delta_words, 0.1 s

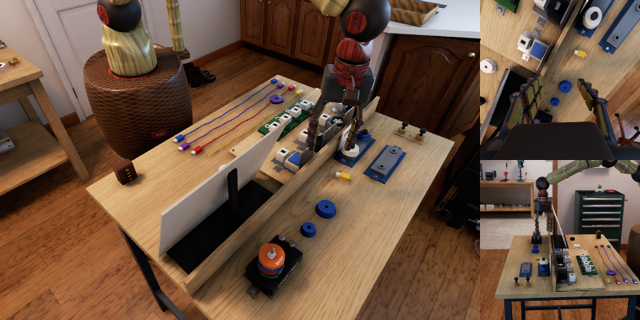R 212 443 539, -1 100 0, 99 1 -16, 72. Base. Camera 612, -1 68 73, 100 1 0

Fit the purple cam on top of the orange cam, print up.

R right 9 down 1 away 61 ccw 6
